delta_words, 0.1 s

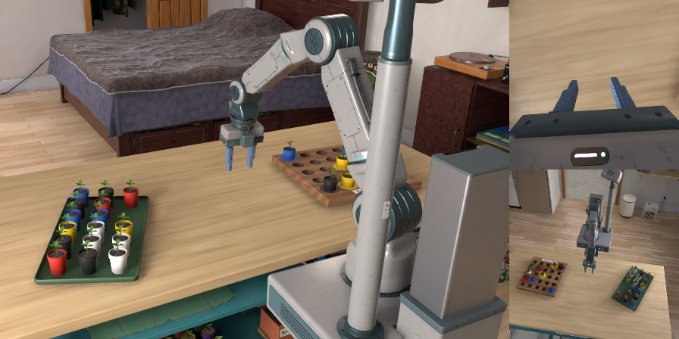R -22 650 1527, -6 99 12, 90 0 43, 52. Base. Camera 779, 1 40 92, 100 -3 0

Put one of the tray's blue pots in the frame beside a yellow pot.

R left 53 down 2 near 26 ccw 4 B500500500
